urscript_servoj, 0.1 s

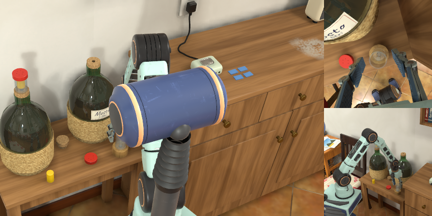R joints 35 40 -1 111 9 20 -22, 444 -285 100, 16 -6 -99, -37 -93 0, 68. Torso joints 237. Base. Camera -465 710 1507, 44 -59 -68, -73 -67 11
servoj([0.6109, 0.6981, -0.0190, 1.9402, 0.1567, 0.3420, -0.3841])
rq_move(129)
set_torso([0.237])
set_base([0.000, 0.000, 0.0000])

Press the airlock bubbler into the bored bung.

servoj([0.6141, 0.7137, -0.0150, 1.9383, 0.1584, 0.3259, -0.3866])
set_base([0.000, 0.000, -0.0001])
